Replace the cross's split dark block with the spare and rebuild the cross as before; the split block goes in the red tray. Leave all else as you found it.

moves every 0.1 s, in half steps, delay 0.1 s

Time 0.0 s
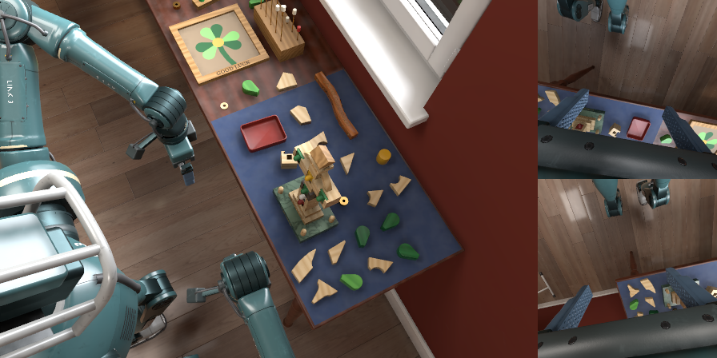C566 R502741291500600501456499590110e527696220 L465747368500600499456500590110e399672398

hold
B500501499
B501504498
B501507497
B502511495
B503515492
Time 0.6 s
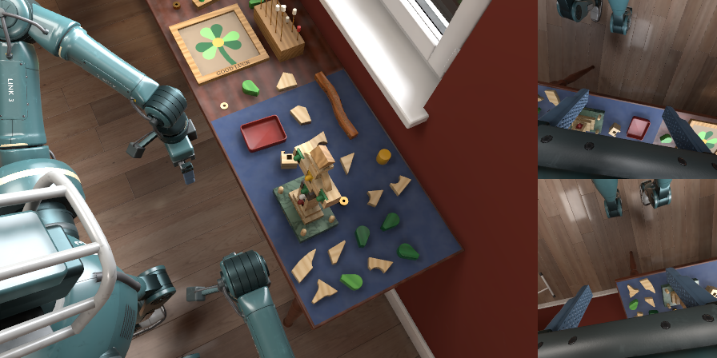C566 R502741291500600501456499590110e526696221 L465747369500600500456500590110e399672400

B504518490
B504521490
B505524488
B505526486
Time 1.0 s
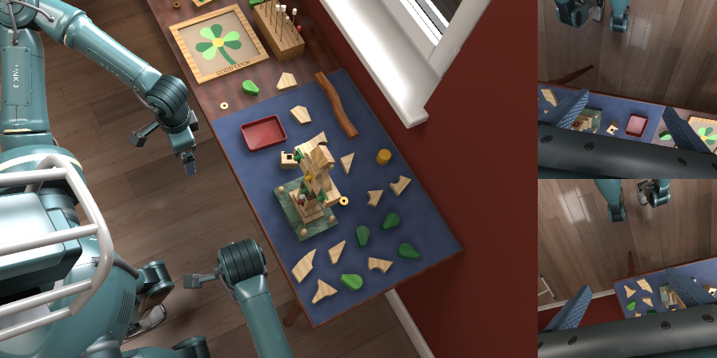C566 R500741297500600501459499591110e523696225 L466747375500600500459500591110e400672408

B506529485
B506531485
B507533483
B507535482
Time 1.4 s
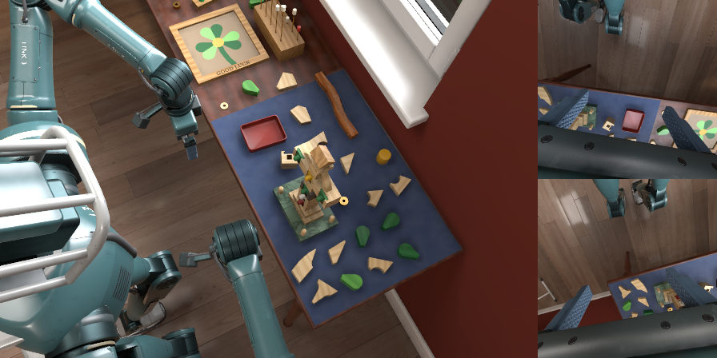C566 R498741305500600501463499593110e517696233 L467747385500600500463500593110e403672421

B507536482
B508538481
B508538480
B508538480
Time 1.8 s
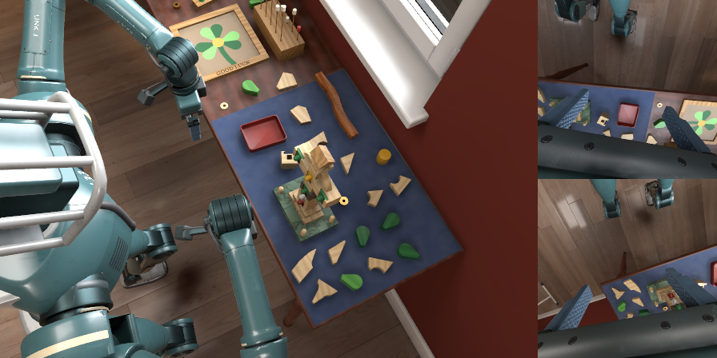C566 R496741316500600501468499595110e511696243 L469747398500600500468500595110e408672437

B508538481
B508537481
B507537481
B507535482
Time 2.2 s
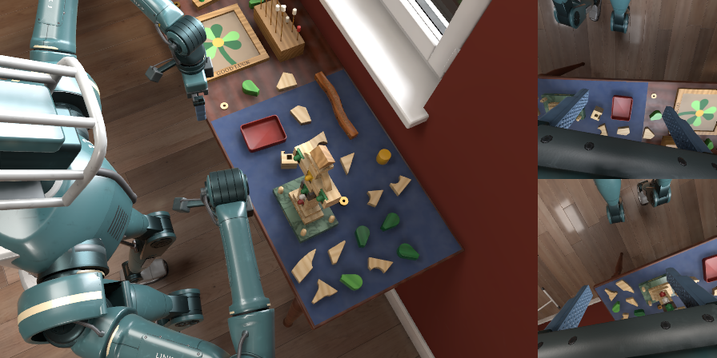C566 R494741328500600501474499597110e505696254 L472747411500600500474500596110e413672454

B507534483
B507532484
B506531484
B506528485
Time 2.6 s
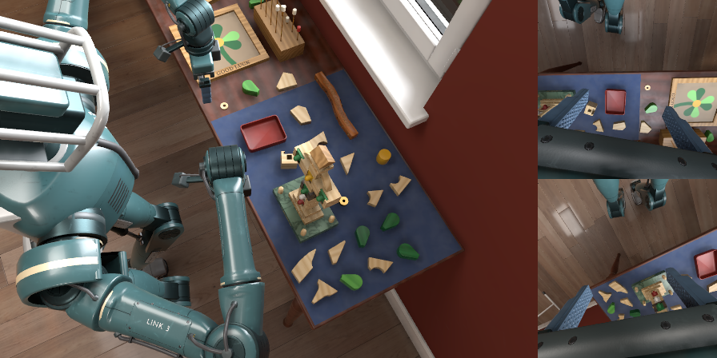C566 R493741339500600501479499598110e499696264 L476747423500600500479500598110e419672469

B505525487
B504523489
B504520490
B503516491
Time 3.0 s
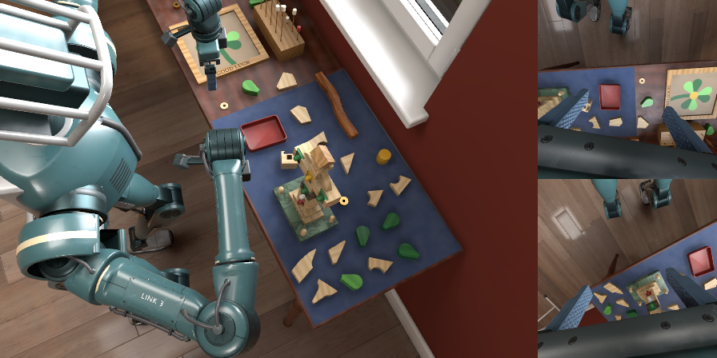C566 R493741347500600501483499599110e496696272 L479747432500600500483500599110e424672480

B503513493
B502510495
B501506497
hold
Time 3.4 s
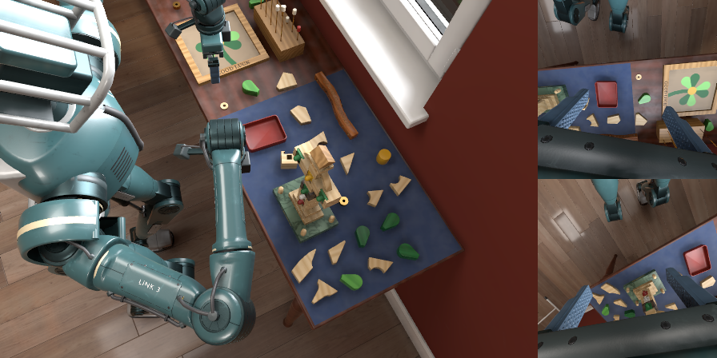C566 R493741351500600501486499599110e494696277 L481747436500600500485500599110e427672486

hold
hold
hold
hold
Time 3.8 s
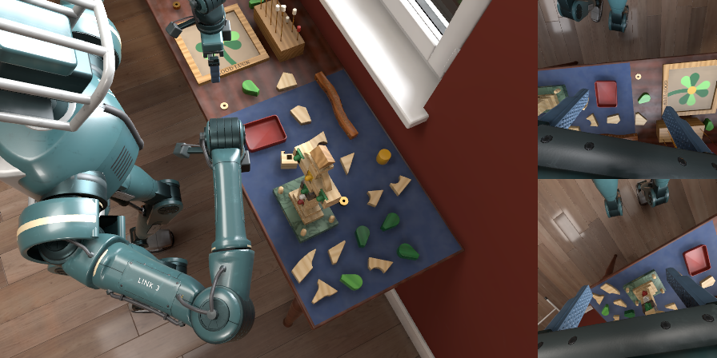C566 R492741352500600501486499599110e494696277 L481747436500600500485500599110e427672486

R495506496510508507460 L495498516501488498460
R490512490521516516460 L491496536504474495460
R481514488535528527460 L485492559502456491460
R476512492546538535460 L484492578500438487468
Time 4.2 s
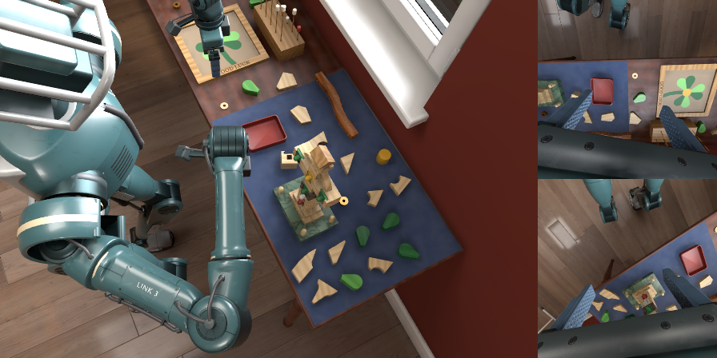C566 R491742351495600508492491599097e492700272 L480747440501600501476500597096e424673488

R478504499554542538460 L487498580490426487500
R485492506556546535460 L493506575478424486500
R496484512550544530460 L502516557472434487500
R502478514543538525465 L511526541470444490500
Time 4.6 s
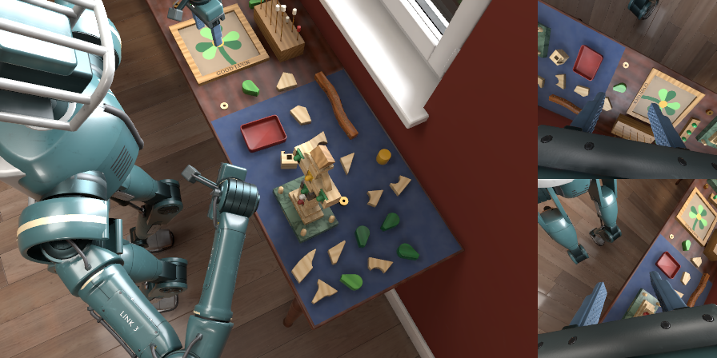C566 R487743350480584550529456585061e478712252 L478746458512599495431512572064e406693498

R512474514543540525500 L521536529466448495500e497662498
R525468514548546526500 L534554518456444499500e488610486
R538460509551552526500 L548568503449444501500e493582482
R552458504551556529500 L562576481451456505500e515560486
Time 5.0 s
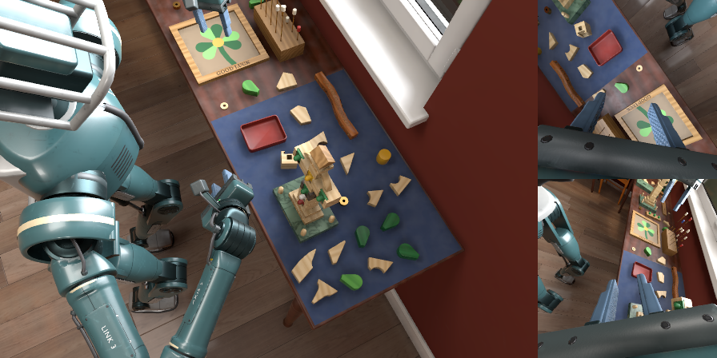C566 R490737353487557581562441551026e464716242 L482754464522594475409529531064e402728499

R565464497548560529500 L567576461457468510500e540542490
R577472488545562529500 L568570446466478512500e556550485
R573480483538554526500 L559556445474486511500e560554480
R551492486524536518500 L540536460487494508500
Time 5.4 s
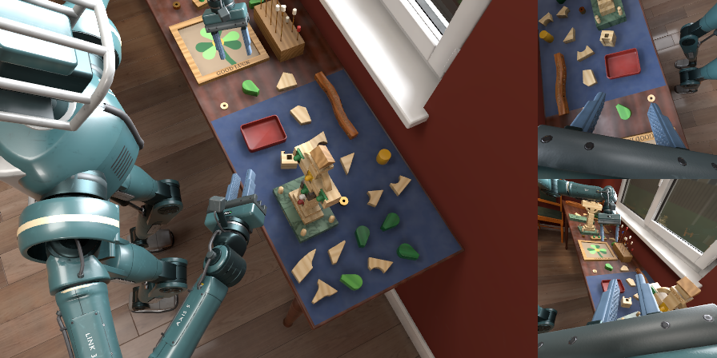C566 R504729352519524595585448496026e452717237 L495771457525584452404526495064e410740496

R529500492513522510500 L520518477495498504500
R519502494508516506500 L512510484498498503500
R518502493505514506500 L512510484498498503500
R520504493507514508500 L515512484498500503500
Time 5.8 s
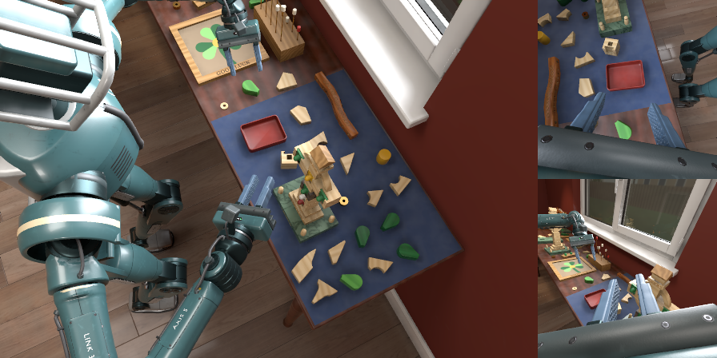C566 R512728350537514592586459471026e450717236 L501777451523582447403521490064e417747493

R520504493507514508500 L513512482495500504500
R520504493507514508500e506480502 L512512484e509508494
R520502493507514508500e509470502 L512512484498498503500e518514489
R522504491508516509500e509468504 L516512482496498505500e522518487
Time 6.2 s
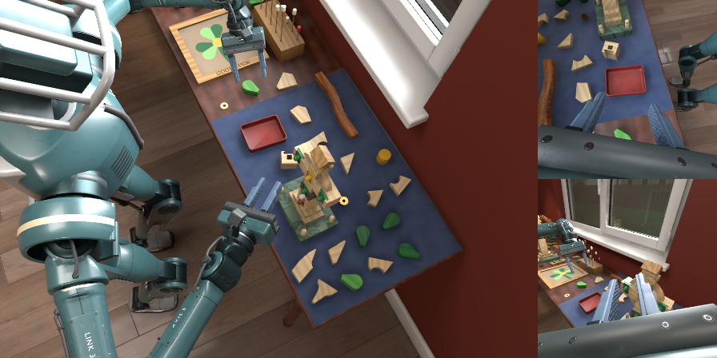C566 R516729348546512588585466460026e451715236 L504780447521581445402518489064e421750491

R534520485509524514500 L523520470495500506500e533522480
R547536481510534520500 L529528459498502509500
R553546477509540524500e534484515 L533530453498500509500
R551564479507544530500e544496521 L539534445500500510500
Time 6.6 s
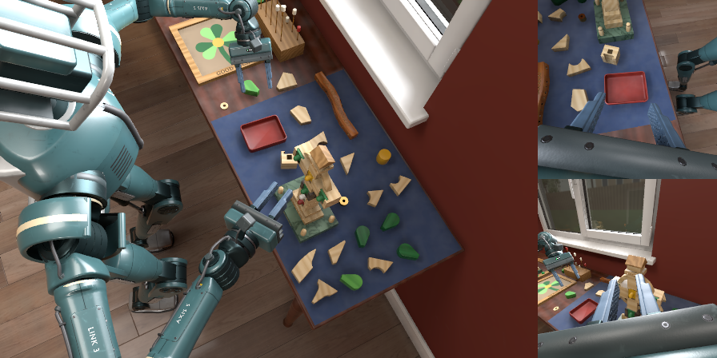C566 R524733345560511579579478443026e455708238 L509784440517580443401512488064e428754486

R550590483502550537500e566504535 L547542428503502512500
R539606492495548539500e576516545 L554546418509504514500
R519606502491540536500e579512555 L556544419516506512500
R504586505489530527500e567506551 L556538422523506510500
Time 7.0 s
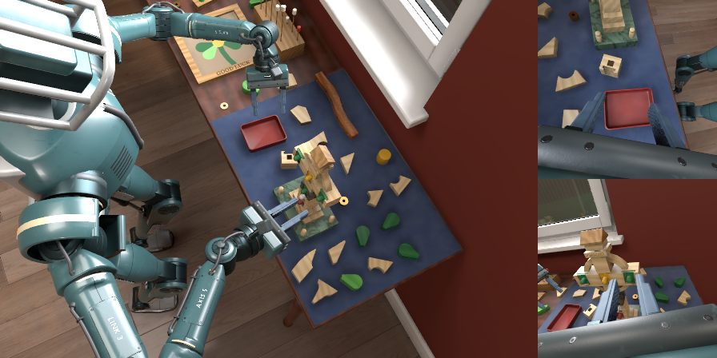C566 R534750342579527555558497419026e468709245 L519793425508583445401503490064e443760475

R498556506491520518500 L559532432529504505500
R496528505496510509500 L551522449527504501500
R499510502 L535514467520502500500
L519506484511502498500
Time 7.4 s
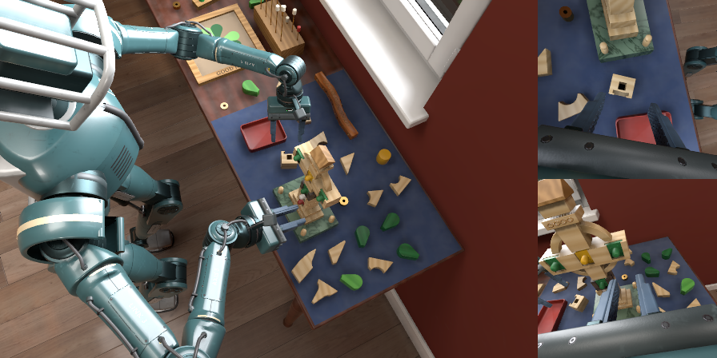C566 R534764343581542540544500410026e479710253 L530801410501592461400499495064e461758460

L508502496
hold
hold
L498502499
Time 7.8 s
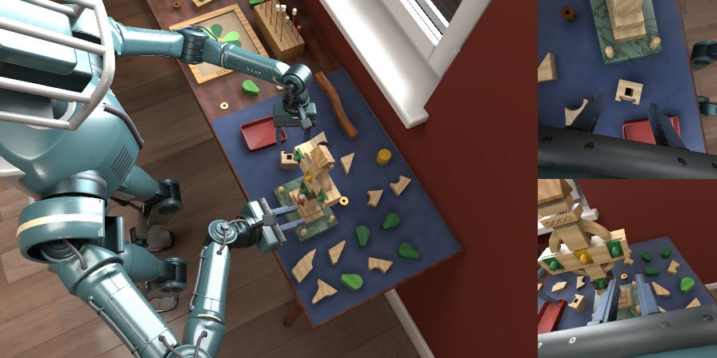C566 R534764343581542540544500410026e479710253 L533801408501594466400500496064e464757456

L498510496
L500522493
L500538487
L498550486
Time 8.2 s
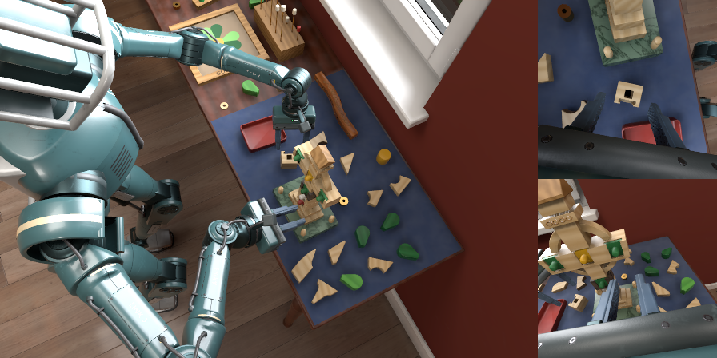C566 R534764343581542540544500410026e479710253 L533805407501594466400500496064e464757456

L498552486499498502500
L498552486
L500540487
L500526493
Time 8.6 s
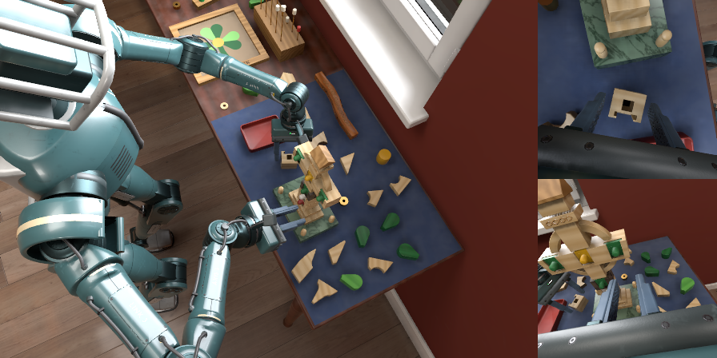C566 R534764343581542540544500410026e479710253 L532816404501594465400499495064e463761452

L501514496
hold
hold
L500500500500500500471
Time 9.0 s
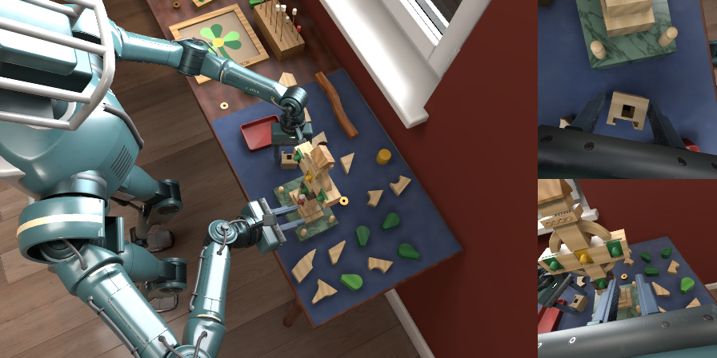C566 R534764343581542540544500410026e479710253 L532819403501594465400499495064e463762451

hold
hold
hold
hold
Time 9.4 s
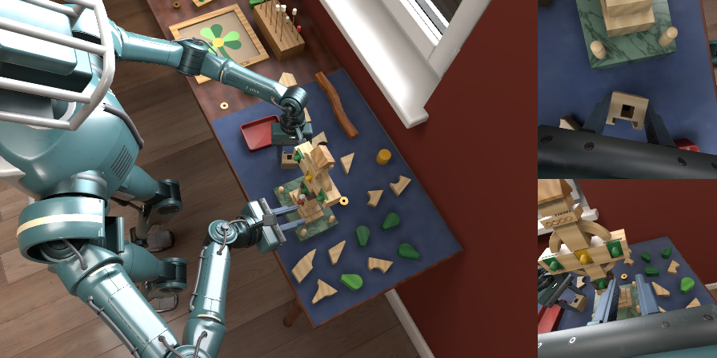C566 R534764343581542540544500410026e479710253 L532819403501594465400499495046e463762451

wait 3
L500484500
L499468502500498500500
L499460502500486500500e496502509
L500460497500474500500
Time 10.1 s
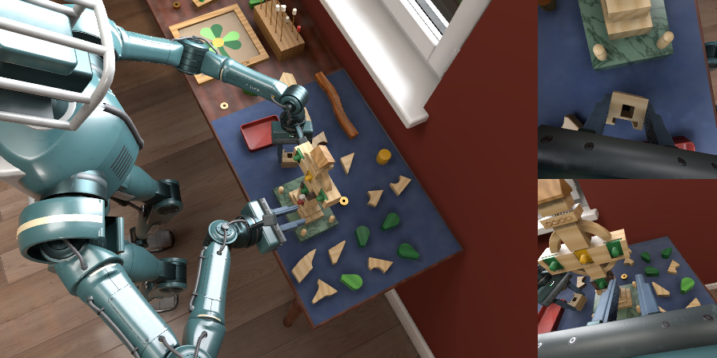C566 R534764343581542540544500410026e479710253 L532815403501594465400499494045e463761452

L494466495500456500500
L489472492500442500500
L482482487498436499500
L478488483498434499500
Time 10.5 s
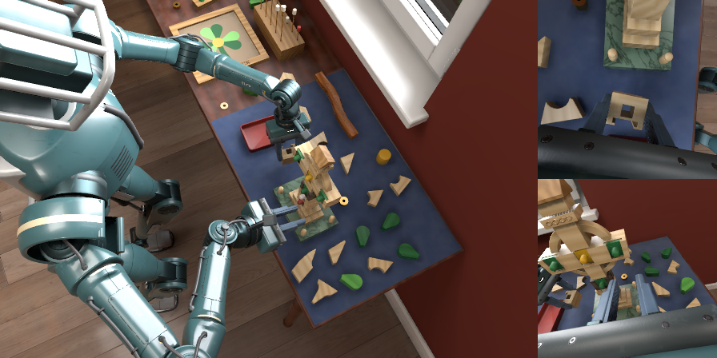C566 R534764343581542540544500410026e479710253 L531808402512594468407499464045e460763455

L473494482499434502500
L470498483499436502500e472532484
L470500483500436500500e472534474
L470500483500434500500e478530473
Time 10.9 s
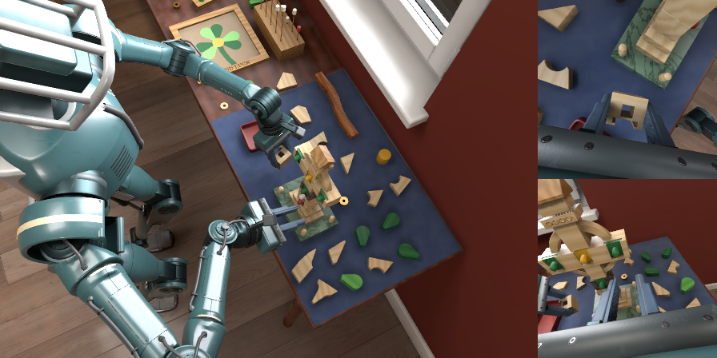C566 R534764343581542540544500410026e479710253 L526806399526594477435500424045e453770454

L471498485500434500500e492512487
L469502484499436502500e506496499
L468502486499434502500e516488502
L468504486499434502500e522486497
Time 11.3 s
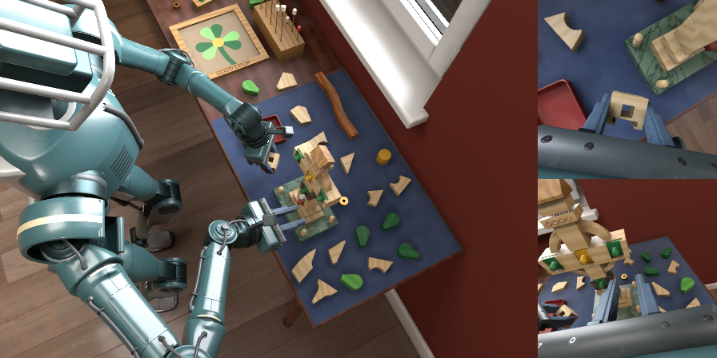C566 R534764343581542540544500410026e479710253 L519806395533594493479500402045e451773451

L468506486500434500500e526486489
L468508486500434500500e526486485
L471514488499434502500e529486482
L476524492499436502500e527486481
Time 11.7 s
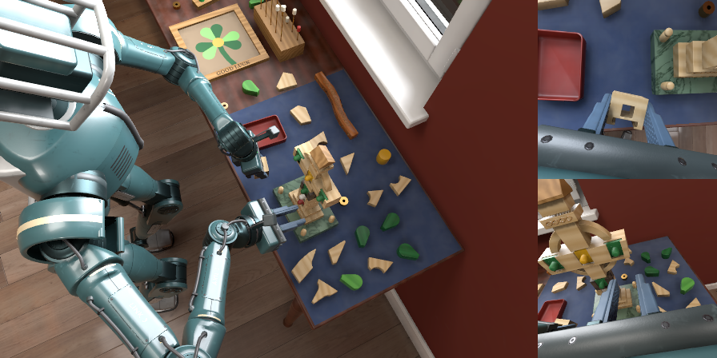C566 R534764343581542540544500410026e479710253 L512807392533594510528500404045e456770449

L485532496500448500500e520490483
L493536500500462500500e511494488
L497536500497478500500e510494497
L500532500e509490504
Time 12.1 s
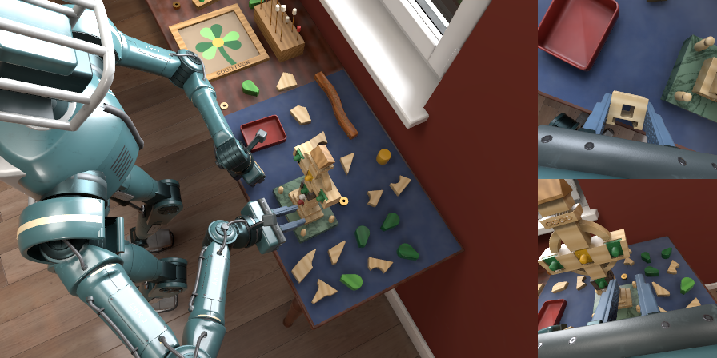C566 R534764343581542540544500410026e479710253 L508813391526594522563501422045e460768445

L502524501500500500500e508488506
L500514500e508490503
L500508500e503496502
L500506500500500500517
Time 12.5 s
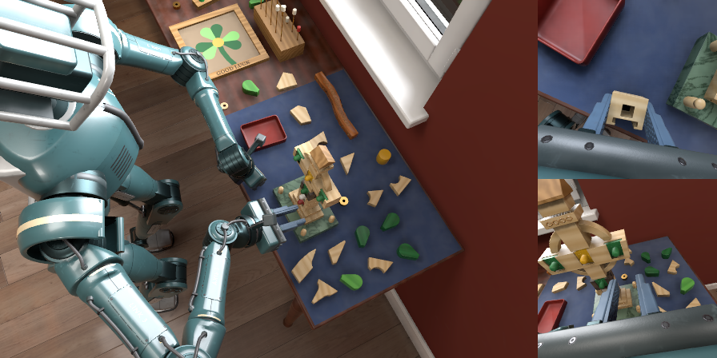C566 R534764343581542540544500410026e479710253 L508818391525594523566501425045e462765446

R500500500499500502500
L500504500
hold
hold
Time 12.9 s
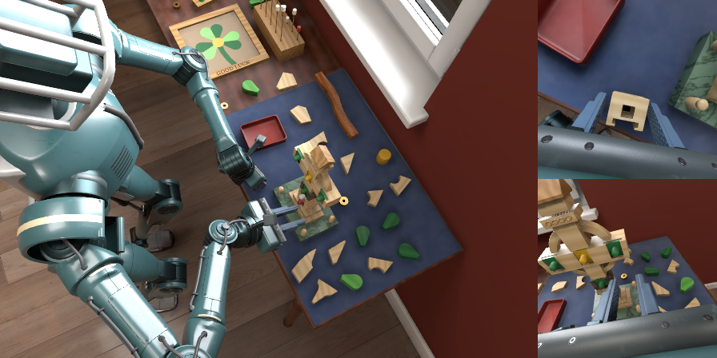C566 R534764343581543540544500410026e479710253 L508819391525594523566501425062e462765446

hold
L500484500e512486507
R500502503 L499468502500500500496e523470513
R499508512 L496456505499500502500e529456522
